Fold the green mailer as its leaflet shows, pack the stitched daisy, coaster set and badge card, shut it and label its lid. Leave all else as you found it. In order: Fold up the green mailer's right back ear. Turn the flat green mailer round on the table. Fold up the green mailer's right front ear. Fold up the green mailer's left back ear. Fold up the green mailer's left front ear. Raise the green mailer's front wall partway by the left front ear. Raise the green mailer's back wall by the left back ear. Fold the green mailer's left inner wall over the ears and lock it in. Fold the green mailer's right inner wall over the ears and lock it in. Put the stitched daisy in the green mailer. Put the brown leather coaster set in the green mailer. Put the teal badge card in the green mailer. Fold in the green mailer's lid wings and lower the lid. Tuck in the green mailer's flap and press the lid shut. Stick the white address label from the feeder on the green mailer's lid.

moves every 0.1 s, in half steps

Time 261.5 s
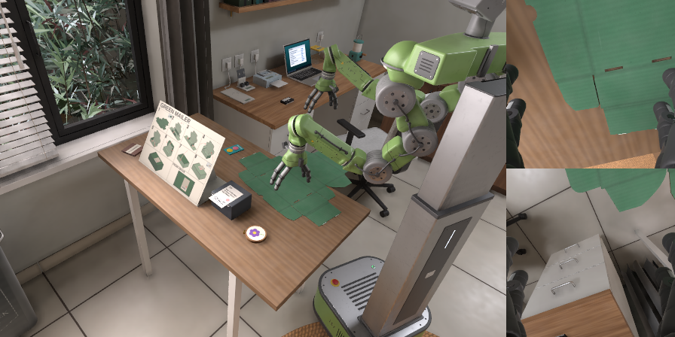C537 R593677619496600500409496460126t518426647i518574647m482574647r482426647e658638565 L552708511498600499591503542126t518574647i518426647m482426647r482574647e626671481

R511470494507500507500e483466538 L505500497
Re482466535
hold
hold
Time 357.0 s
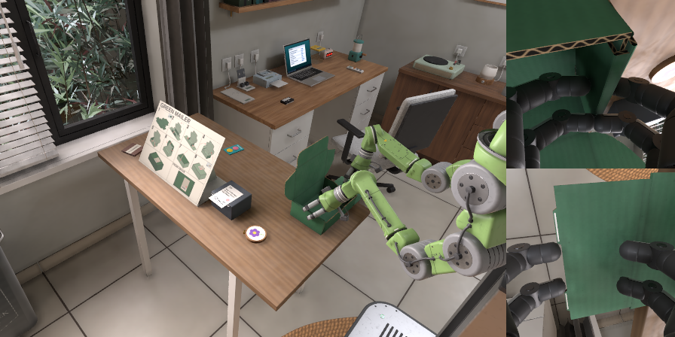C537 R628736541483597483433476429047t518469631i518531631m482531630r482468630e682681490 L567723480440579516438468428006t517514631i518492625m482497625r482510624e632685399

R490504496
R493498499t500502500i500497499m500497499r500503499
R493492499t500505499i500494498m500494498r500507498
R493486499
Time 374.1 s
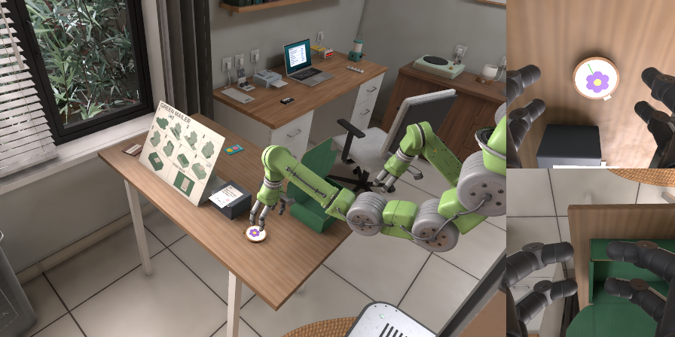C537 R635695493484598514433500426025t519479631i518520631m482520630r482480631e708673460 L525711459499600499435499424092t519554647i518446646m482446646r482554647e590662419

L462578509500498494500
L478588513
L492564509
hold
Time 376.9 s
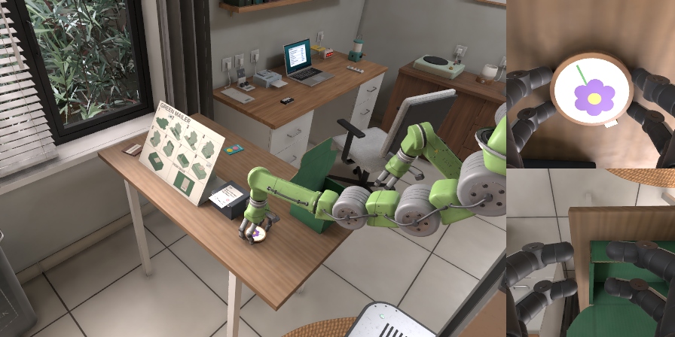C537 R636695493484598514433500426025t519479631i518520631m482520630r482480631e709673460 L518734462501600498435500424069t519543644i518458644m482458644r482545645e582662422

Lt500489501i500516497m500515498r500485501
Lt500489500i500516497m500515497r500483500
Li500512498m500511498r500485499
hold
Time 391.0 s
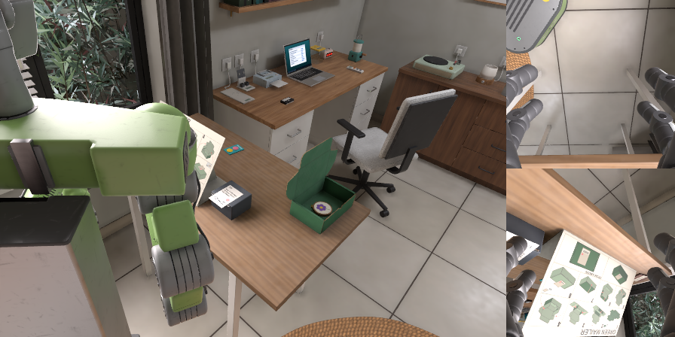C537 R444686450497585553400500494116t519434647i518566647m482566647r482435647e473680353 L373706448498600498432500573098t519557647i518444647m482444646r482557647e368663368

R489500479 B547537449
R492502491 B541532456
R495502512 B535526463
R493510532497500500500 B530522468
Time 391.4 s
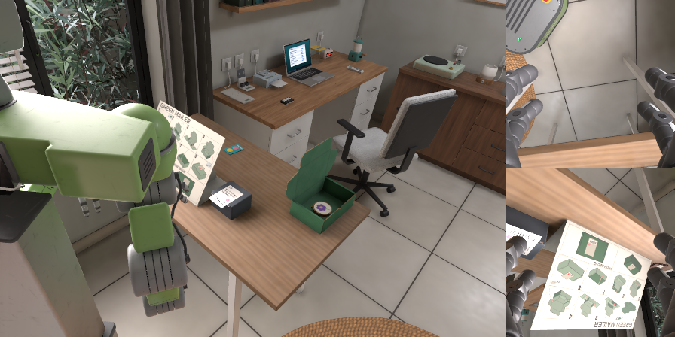C537 R442684456504584555400500507116t519434647i518566647m482566647r482435647e458680368 L372704465498600500442499581098t519557647i518444647m482444646r482557647e357663395

R491508532 B523518476
R492500509 B515512486
hold
hold
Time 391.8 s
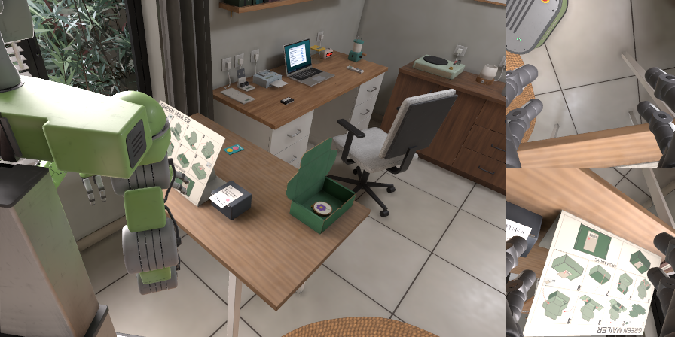C537 R439686468507585553401501512116t519434647i518566647m482566647r482435647e453680375 L370707479498600498446501584098t519557647i518444647m482444646r482557647e354664405

hold
hold
hold
hold
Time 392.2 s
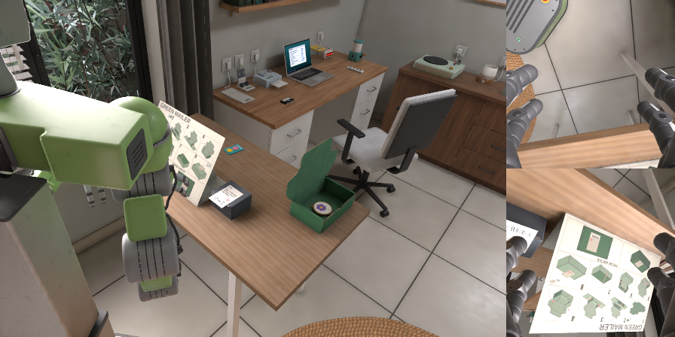C537 R440685465507584554401500512116t519434647i518566647m482566647r482435647e453680374 L372706476498600499446499584098t519557647i518444647m482444646r482557647e354664405

hold
hold
hold
hold
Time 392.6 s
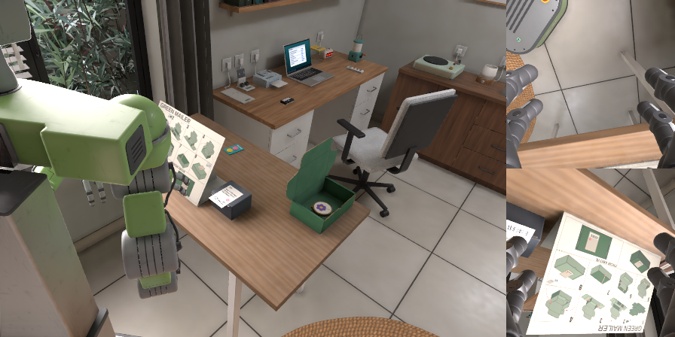C537 R440685466507584553401500512116t519434647i518566647m482566647r482435647e453680374 L371706477498600499446500584098t519557647i518444647m482444646r482557647e354664405

hold
B504502500
B512506502
B523511503
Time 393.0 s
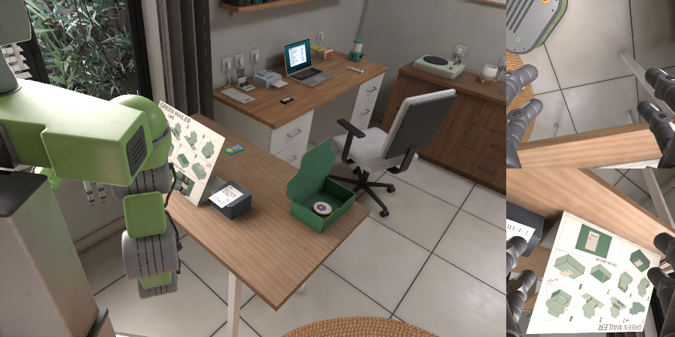C537 R439685467506584554401500512116t519434647i518566647m482566647r482435647e453680377 L371706478498600499446499584098t519557647i518444647m482444646r482557647e353664407

B533515504
B542520505
B549523507
B554526508
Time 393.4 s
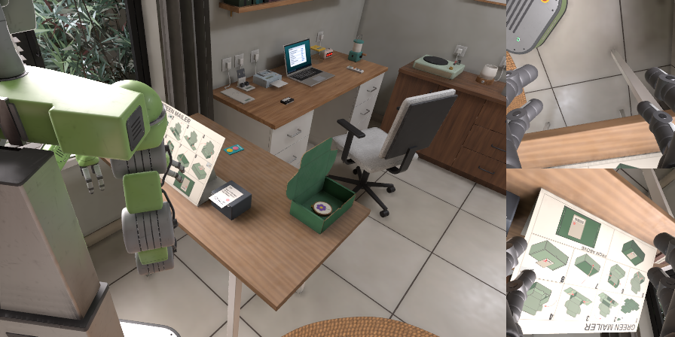C537 R432685486506584554401500510116t519434647i518566647m482566647r482435647e447680395 L363706495498600499444500583098t519557647i518444647m482444646r482557647e347664424

B558527508
B559528507
B557527507
B554526507
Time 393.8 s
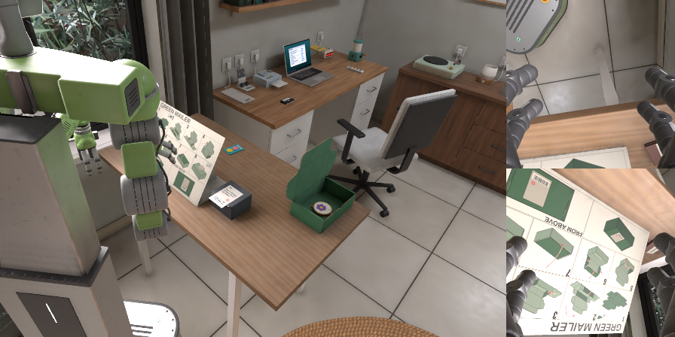C537 R420685513505584554400500508116t519434647i518566647m482566647r482435647e437680422 L351706521498600499443500582098t519557647i518444647m482444646r482557647e337664449

B550524507
B543520506
B534516505
B523511503
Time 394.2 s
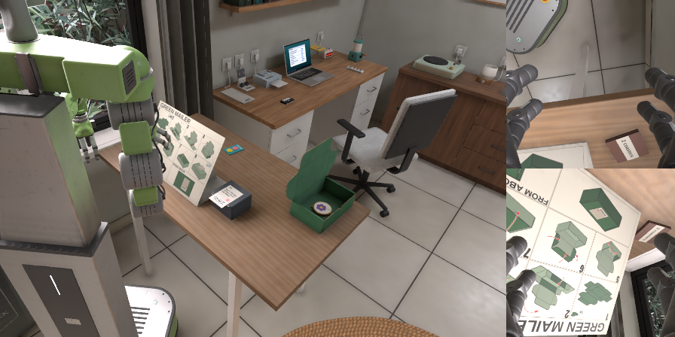C537 R411686533504584553400501506116t519434647i518566647m482566647r482435647e430680442 L341707540498600498441500581098t519557647i518444647m482444646r482557647e329664467

B513506501
hold
hold
hold
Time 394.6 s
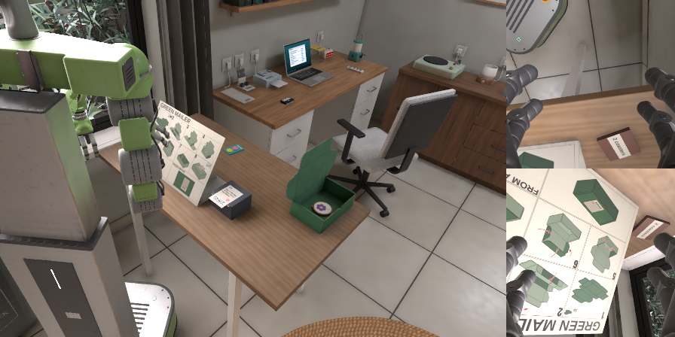C537 R410685535503584554400500506116t519434647i518566647m482566647r482435647e429680445 L340706542498600499441500581098t519557647i518444647m482444646r482557647e327664470

hold
hold
hold
hold
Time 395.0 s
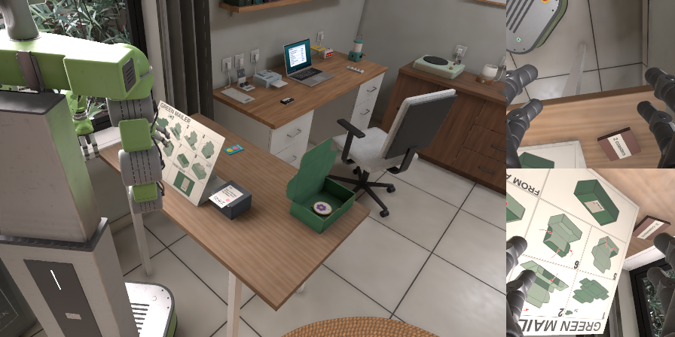C537 R410685536503584554400500506116t519434647i518566647m482566647r482435647e429680445 L340706542498600499441500581098t519557647i518444647m482444646r482557647e327664470

hold
hold
L513500522500516500500
L527502548500532500500
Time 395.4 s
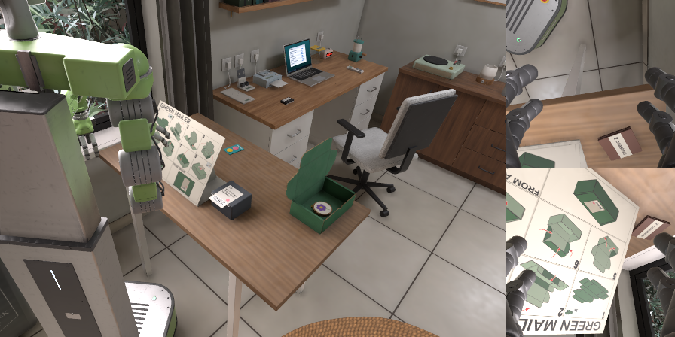C537 R410685535503584554400500506116t519434647i518566647m482566647r482435647e429680445 L341706544498600499444500583098t519557647i518444647m482444646r482557647e328664472

L533502559501538499500
L533502559501540499500
L533502559501540499500
L535502557501540499500
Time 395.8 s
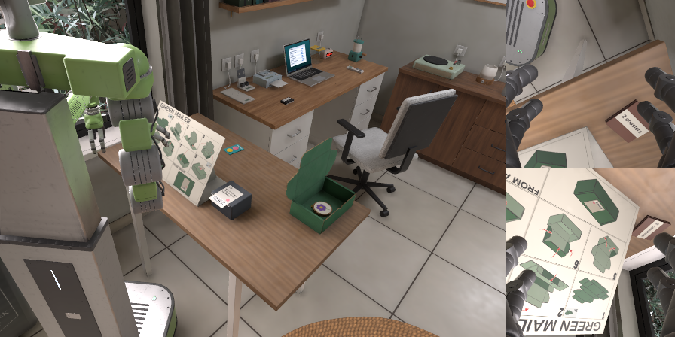C537 R410685536503584554400500506116t519434647i518566647m482566647r482435647e429680445 L348707557498600499470501595098t519557647i518444647m482444646r482557647e331662485

L533500556503540497500
L532500558503540497500
L532500558501540499500
L532502558501540499500
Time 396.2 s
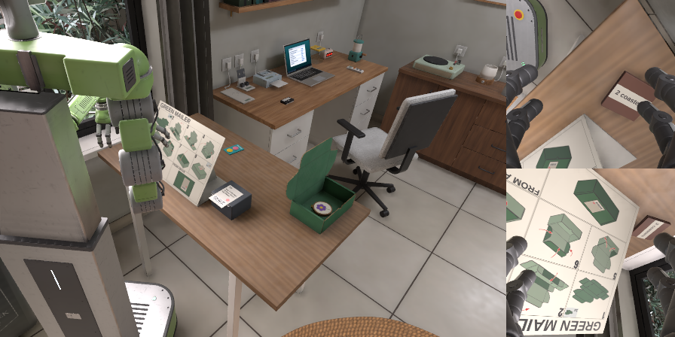C537 R410685536504584554400500506116t519434647i518566647m482566647r482435647e429680445 L355708570498600499499501600098t519557647i518444647m482444646r482557647e335659497

L535502557503540497500
L535500557503538497500
L532500558503538497500
L532504555503538497500
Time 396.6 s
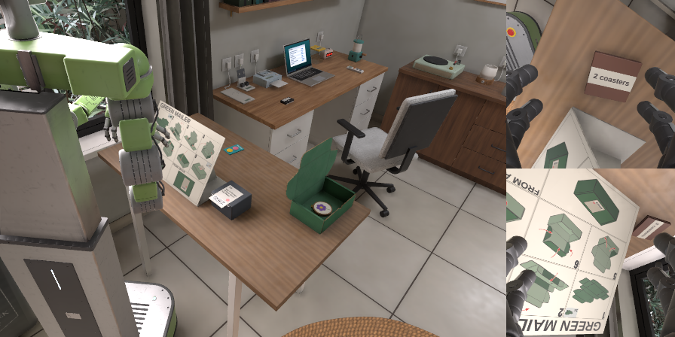C537 R410685536504584554400500506116t519434647i518566647m482566647r482435647e429680445 L361708582499600499527501596098t519557647i518444647m482444646r482557647e340654509

L531520543504532498500
L529542531504526498500
L523574510501514499500
L520590496
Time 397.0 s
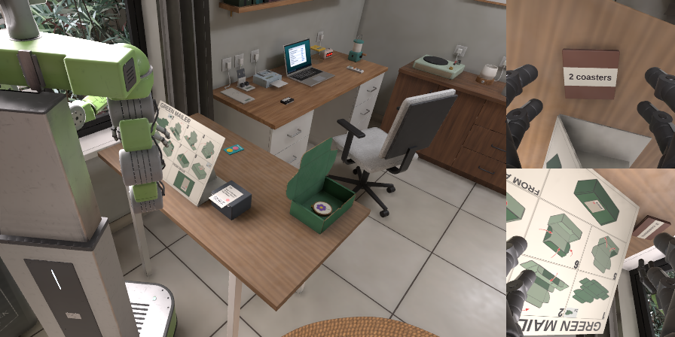C537 R410685536503584554400500506116t519434647i518566647m482566647r482435647e429680445 L367717590500600499544501590098t519557647i518444647m482443646r482557647e343654517

L511564491
L504522496
L500502497
hold
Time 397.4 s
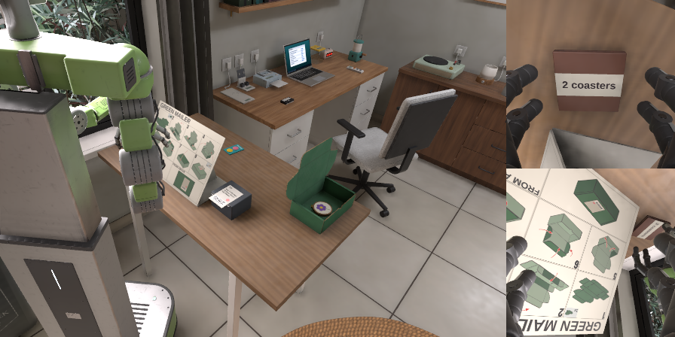C537 R410685536503584554400500506116t519434647i518566647m482566647r482435647e429680445 L369725589500600500544500590098t519557647i518444647m482443646r482557647e344657516

L500500497
hold
L500496497
L500494497
hold
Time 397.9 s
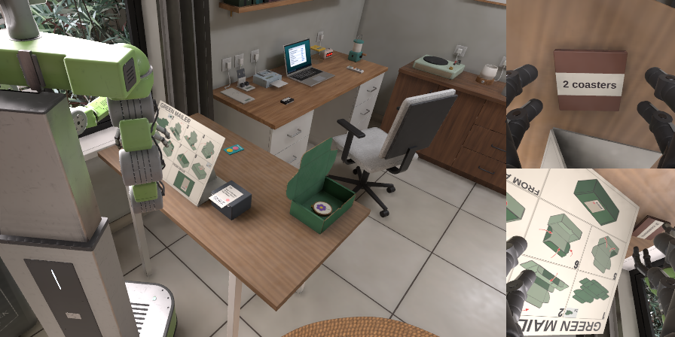C537 R410685536503584554400500506116t519434647i518566647m482566647r482435647e429680445 L369725589500600500544500590098t519557647i518444647m482443646r482557647e344657516

hold
hold
L505526494t500498500m500501501
L511550491t500494500i500506501m500508501r500493501
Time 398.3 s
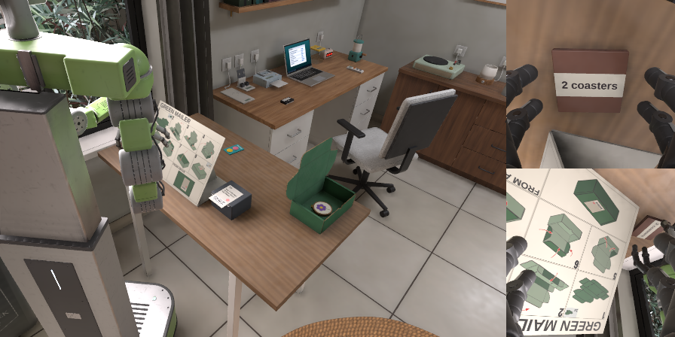C537 R410685536503584554400500506116t519434647i518566647m482566647r482435647e429680445 L370729588500600500544500590097t519556647i518444647m482444647r482557647e344658516

L509546492t500497500i500502500m500503500r500498500
L503522497t500497500i500505500m500505500r500495500
Lt500492500i500512500m500511500r500488500
Lt500501500i500501500m500501500r500499500
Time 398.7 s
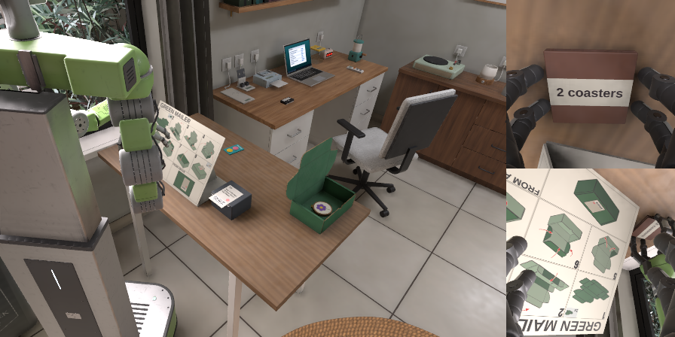C537 R410685536503584554400500506116t519434647i518566647m482566647r482435647e429680445 L371733588500600500544500590082t519549647i518451647m482453647r482548647e345660516

Lt500503500i500497500m500495500r500504500
Lt500501500i500501500m500499500r500501500
Lt500495500i500504500m500499500r500501500
Lt500493500i500504500m500499500r500501500
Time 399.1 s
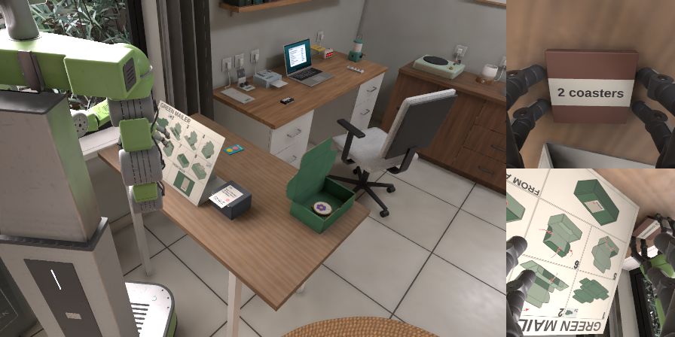C537 R410685536503584554400500506116t519434647i518566647m482566647r482435647e429680445 L371733588500600500544500590082t519549647i518451647m482450647r482551647e345660516

Lt500495500i500504500
Li500504500
Lt500502500i500504500
Li500501500m500501500r500499500
Lt500496500i500509500m500509500r500491500
Lt500489499i500518499m500518499r500482499
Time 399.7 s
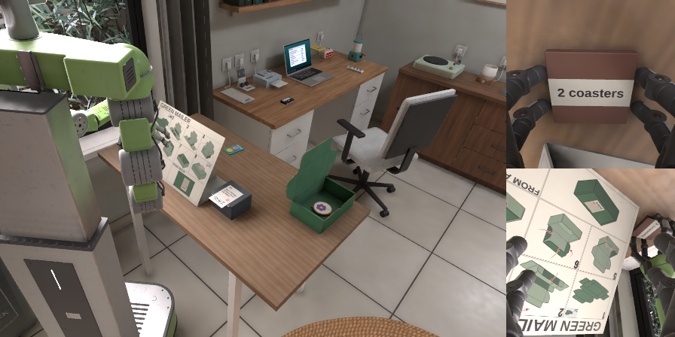C537 R410685536503584554400500506116t519434647i518566647m482566647r482435647e429680445 L371733588500600500544500590077t519547647i518454647m482453647r482548647e345660516

Lt500485498i500523497m500522498r500478498
Lm500516499r500483499
Lt500487499
Li500521498
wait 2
L501490499
L501474499
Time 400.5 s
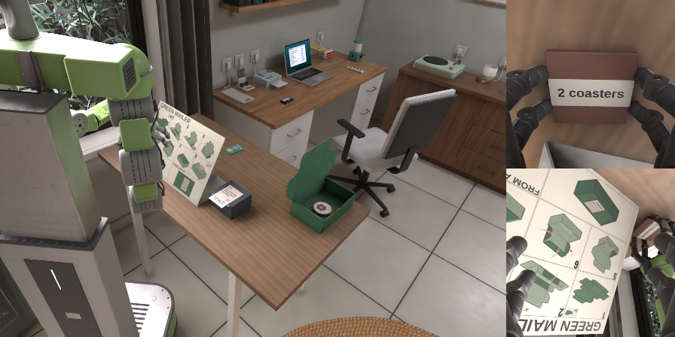C537 R410685536503584554400500506116t519434647i518566647m482566647r482435647e429680445 L371732588500600500544500590075t519546647i518455647m482455647r482546647e345660516

L500440500
L497416497
L494416492500492500500
L490436484500484500500
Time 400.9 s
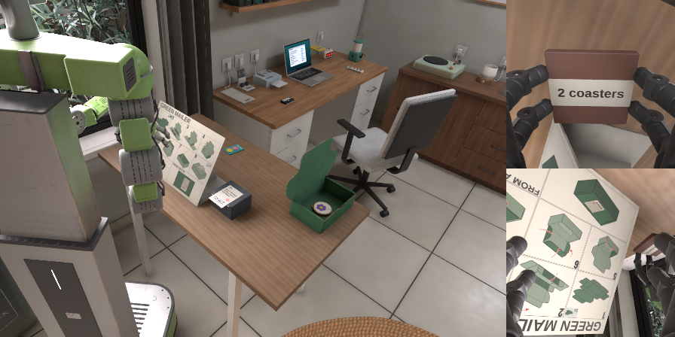C537 R410685536503584554400500506116t519434647i518566647m482566647r482435647e429680445 L370717587501600501541499591075t519546647i518455647m482455647r482546647e344656514

L486460477499474501500
L483480471499466501500
L481492467499464501500
L479492466500462500500e485508471
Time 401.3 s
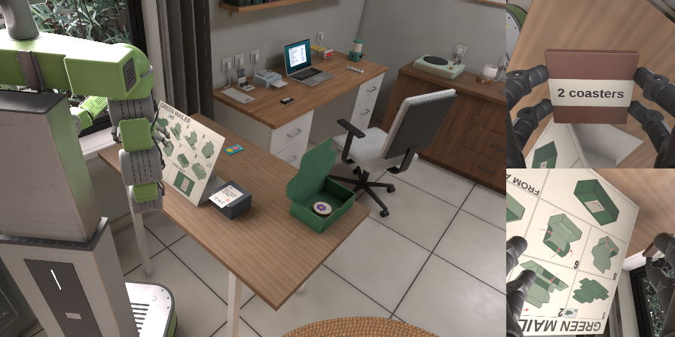C537 R410685536503584554400500506116t519434647i518566647m482566647r482435647e429680445 L367713581500600501518499598075t519546647i518455647m482455647r482546647e342658509

L479492466499462499500
L481492467499464499500
L481494467499464501500
L481492467499464501500
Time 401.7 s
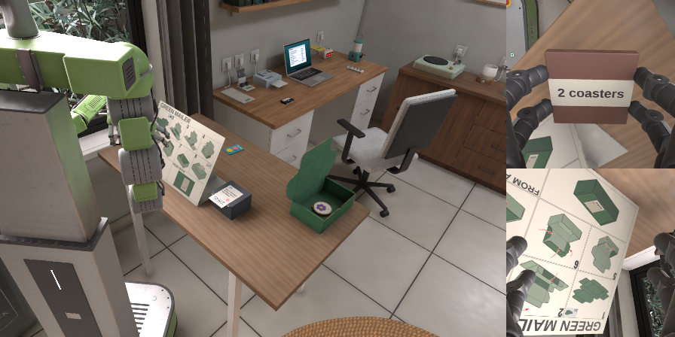C537 R410685536503584554400500506116t519434647i518566647m482566647r482435647e429680445 L363711574500600501491499600075t519546647i518455647m482455647r482546647e339660502

L481492467499464501500
L480492469497462500500
L481494467499462499500
L481492467500464500500
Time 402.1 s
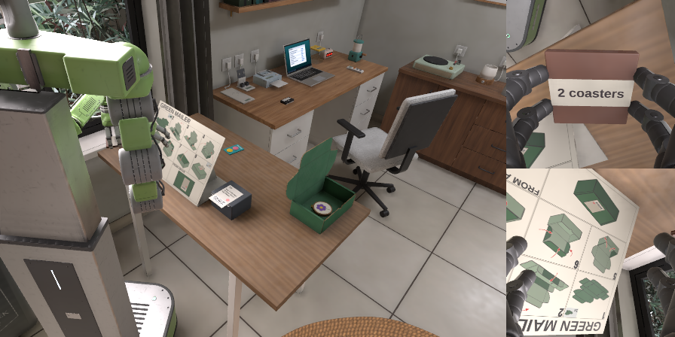C537 R410685536503584554400500506116t519434647i518566647m482566647r482435647e429680445 L359710567501600501464499593075t519546647i518455647m482455647r482546647e336663496

L481494467499464501500
L481492467499464501500
L481494467499464501500
L481492467500464500500
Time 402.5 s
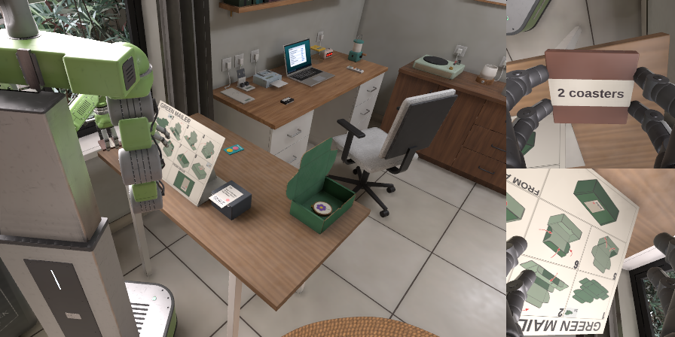C537 R410685536503584554400500506116t519434647i518566647m482566647r482435647e429680445 L355709561500600501440499580075t519546647i518455647m482455647r482546647e334665489

L481494467499464499500
L481492467497462500500
L481492467499462501500
L481494467499464501500
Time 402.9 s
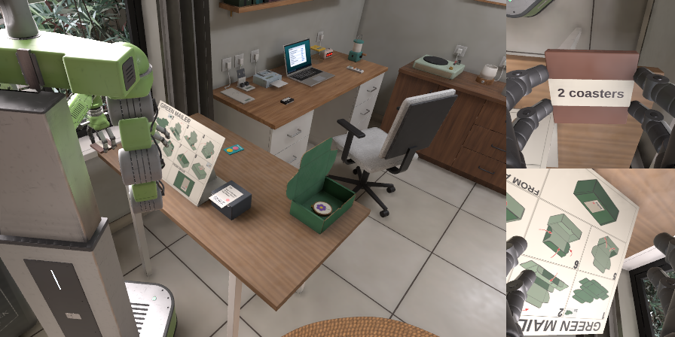C537 R410685536503584554400500506116t519434647i518566647m482566647r482435647e429680445 L351707554500600501420499560075t519546647i518455647m482455647r482546647e332666483

L481494467500464500500
L481492467500464500500
L481492467497464500500
L482494469497466500500
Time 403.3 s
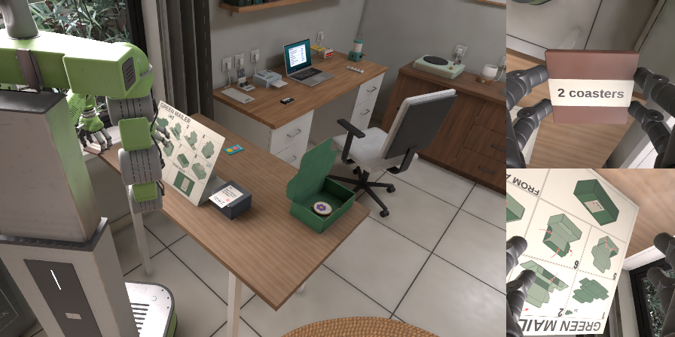C537 R410685536503584554400500506116t519434647i518566647m482566647r482435647e429680445 L347706547500600500407500537075t519546647i518455647m482455647r482546647e329667477

L487496481500478500500
hold
hold
hold
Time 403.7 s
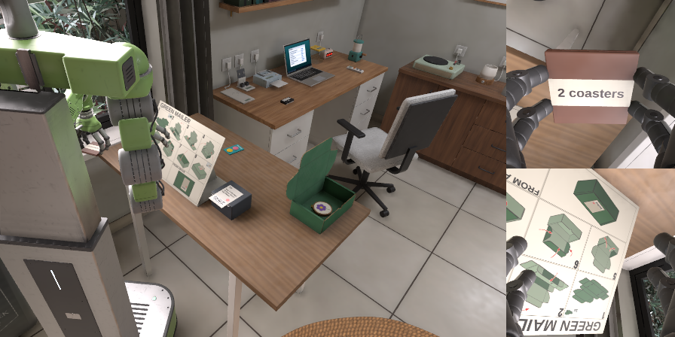C537 R410685536503584554400500506116t519434647i518566647m482566647r482435647e429680445 L346706546500600501405500531075t519546647i518455647m482455647r482546647e329668474

B497499501
B488497504
B475493509
B462489514
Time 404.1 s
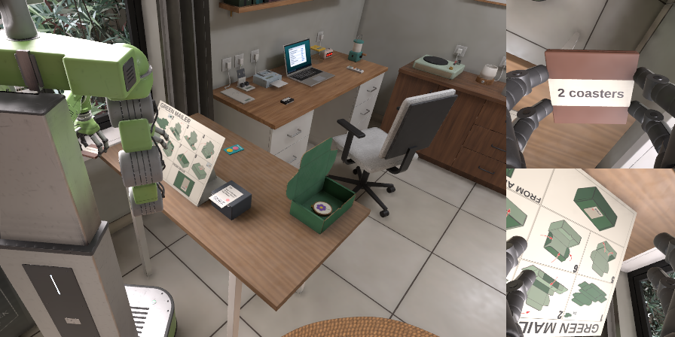C537 R409686531503585553400501504116t519434647i518566647m482566647r482435647e430680440 L345706540500600500404500529075t519546647i518455647m482455647r482546647e329667469

B452485518
B444483521
B440481522
B439481523
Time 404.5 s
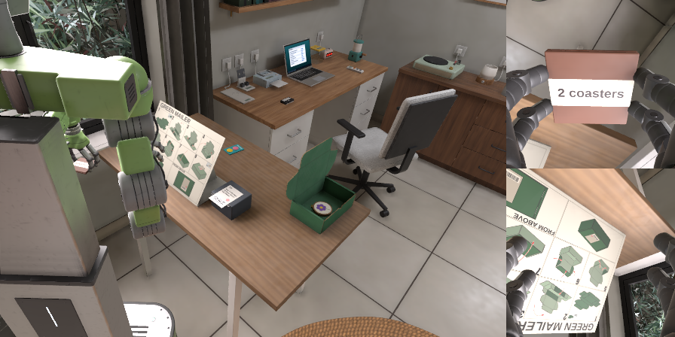C537 R410685506499584554400500498116t519434647i518566647m482566647r482435647e436680421 L346705512500600501403500524075t519546647i518455647m482455647r482546647e333667443

B441481522
B446483520
B454486517
B464489513
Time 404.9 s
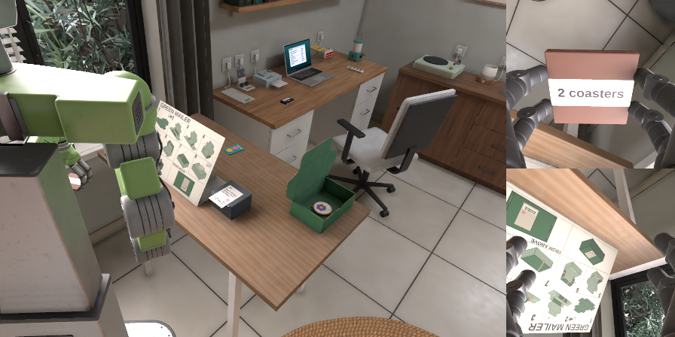C537 R413685486496584554400500492116t519434647i518566647m482566647r482435647e442680401 L348705488500600501402500518075t519546647i518455647m482455647r482546647e339668418

L499502504 B476493509
B489497504
B494497503
B490494506
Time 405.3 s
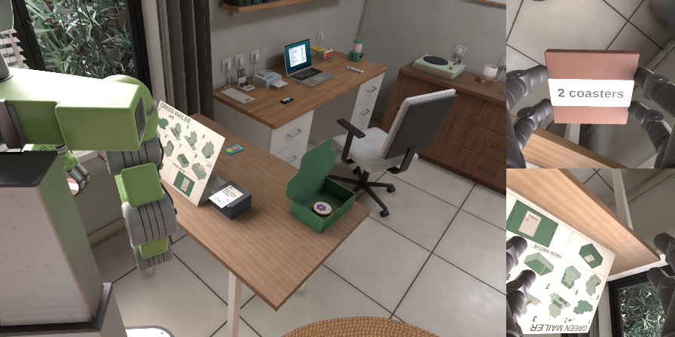C537 R413685483495584554400500491116t519434647i518566647m482566647r482435647e445680396 L348706483500600500401500517075t519546647i518455647m482455647r482546647e342668410

B481488512
B472483517
L506490484501500501500 B464478521
B457474525
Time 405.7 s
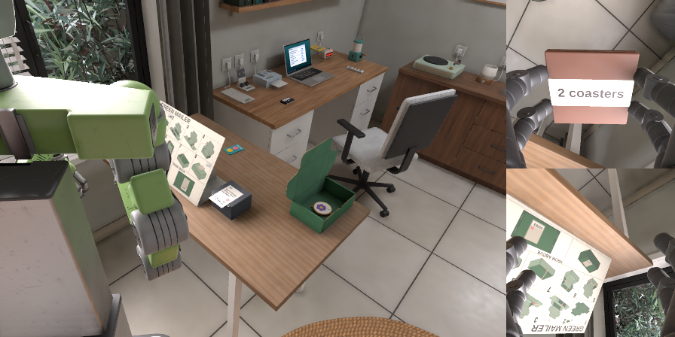C537 R416685471493584553401500486116t519434647i518566647m482566647r482435647e452680387 L352705468500600500401500511075t519546647i518455647m482455647r482546647e348667397

B451469528
B447466531
B445465533
L504502498 B441460537
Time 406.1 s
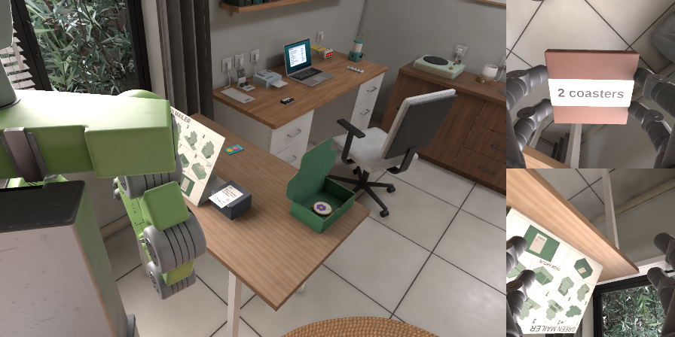C537 R418685457488585552403501477116t519434647i518566647m482566647r482434647e465680373 L354706448501600500400501502075t519546647i518455647m482455647r482546647e361667374

B433452539
B421443538
B414437540
B407433535
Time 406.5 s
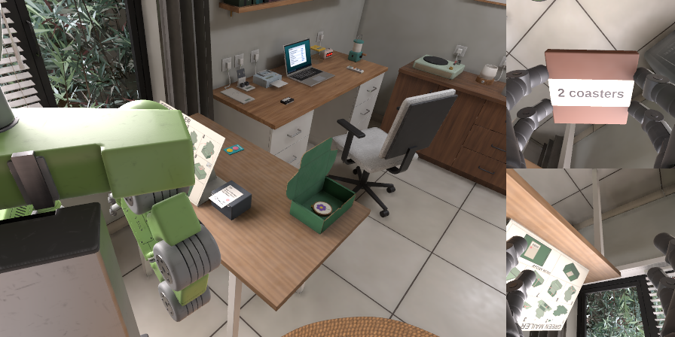C537 R422683439482584551406500466116t519434647i518566647m482566647r482434647e477679360 L360704423499600501400499491075t519546647i518455647m482455647r482546647e371667352

R498514514 B402429529
R502514515 B403429525
R519510503 B412436519
B425446515
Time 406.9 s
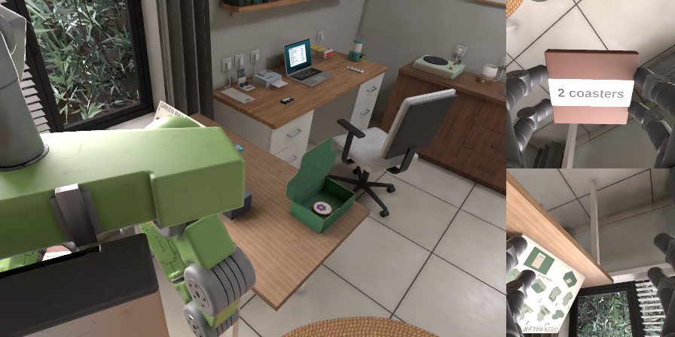C537 R436685423478584549408500460116t519434647i518566647m482566647r482434647e496679347 L375705403500600500401500484075t519546647i518455647m482455647r482546647e391667331

B439455514
R505512507 B457471511
R518522531 B481491506
R499530547494500498500 B493494509
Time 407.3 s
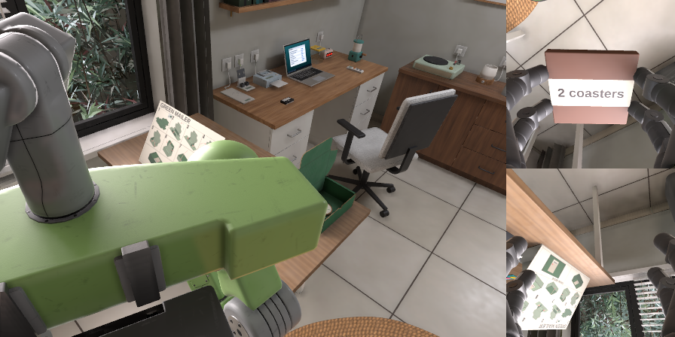C537 R451685414476584549410499457116t519434647i518566647m482566647r482434647e510680339 L391704392498600500402499482075t519546647i518455647m482455647r482546647e408667322

B497490505
R489502485 B494485506
B486482511
B479476513
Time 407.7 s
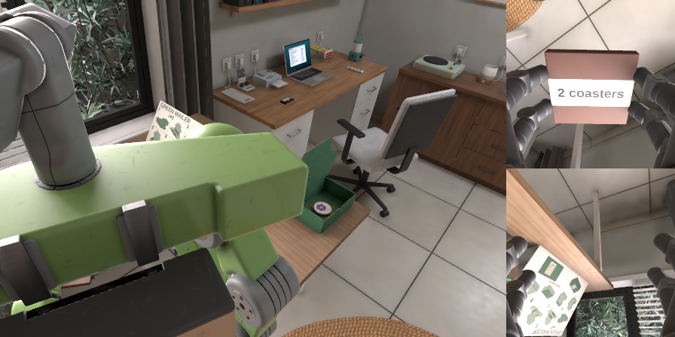C537 R451685416477585547411501455116t519434647i518566647m482566647r482434647e521680339 L391707392502600500402501479075t519546647i518455647m482455647r482546647e417668318

B477466517
R545508489 B475456521
R533496505 B473449524
R515492513 L512508505 B472444526
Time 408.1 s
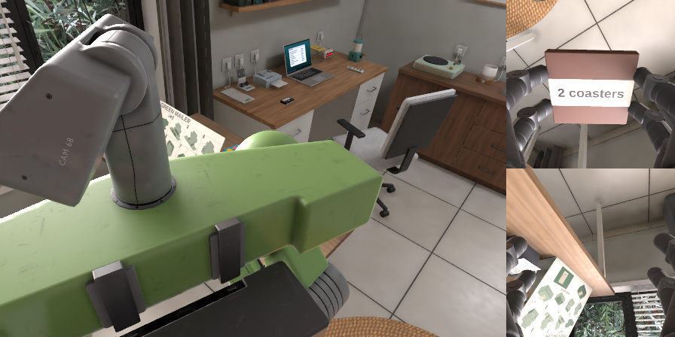C537 R474687409475585545413501450116t519434647i518566647m482566647r482434647e543679336 L415704383499600501404499473075t519546647i518455647m482455647r482546647e438667310

R500488516 B470441528
R489496512 B468438529
R472524510 B463435528
R455522508 B463437527
